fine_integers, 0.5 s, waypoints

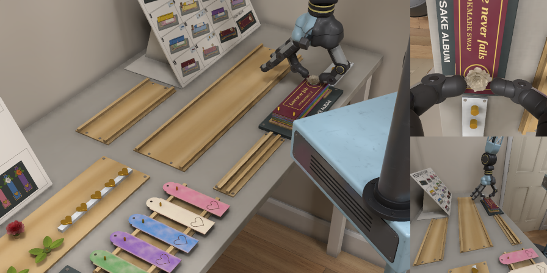R 540 -63 52, 0 0 -100, 84 54 0, 28, tips 0 -27 158, 30 120 161, 0 25 161, -30 124 157. Camera -551 719 853, 73 -33 -60, -41 -91 -1
53999,-6287,5213,-15005,-27559,37,2841,0,-2718,15804,3034,12026,16090,0,2453,16062,-3034,12401,15740

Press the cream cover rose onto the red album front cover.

53821,-6201,6079,-15004,-27556,38,1354,0,-2090,15802,3034,12459,15660,0,1439,16067,-3034,12437,15708
